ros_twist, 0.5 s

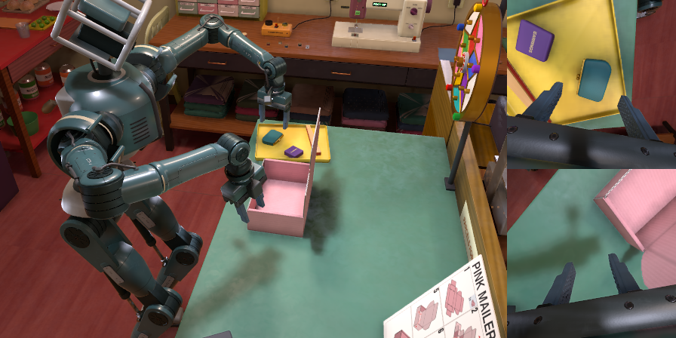R 475 -214 1022, 18 14 -97, 50 84 21, 50. L 442 351 941, 0 1 -100, -94 34 1, 83. Base. Camera 658 -1124 1848, -15 78 -60, 98 19 -1

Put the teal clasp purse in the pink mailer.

right_twist: {linear: {x: 0.000, y: 0.000, z: 0.000}, angular: {x: 0.00, y: 0.00, z: 0.00}}
right_gripper: {position: 0.050}
left_twist: {linear: {x: -0.003, y: 0.006, z: -0.078}, angular: {x: 0.00, y: 0.00, z: 0.03}}
left_gripper: {position: 0.083}
cmd_vel: {linear: {x: 0.000, y: 0.000}, angular: {z: 0.000}}
